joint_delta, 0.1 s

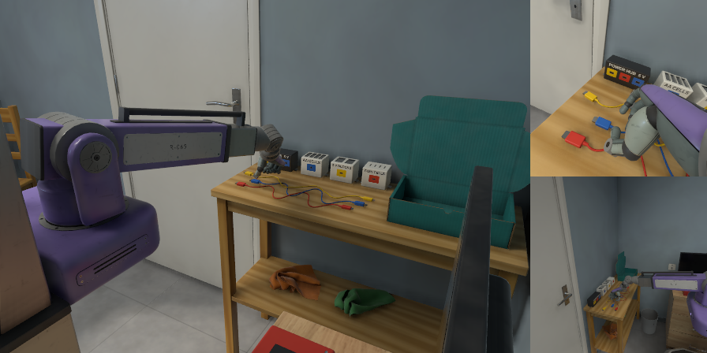R joints 9 79 87 36 -49 -20, 708 7 35, -1 41 -91, 100 3 0, 12, tips 18 26 104, 17 69 105, 6 36 87, -8 32 78, -18 32 70. Torso joints 622. Base. Camera -327 -650 531, 79 49 -38, 52 -85 -1

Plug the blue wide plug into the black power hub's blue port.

R487486501501519503500t500499501i500500500m500500500r500499499l500501500 B500500500
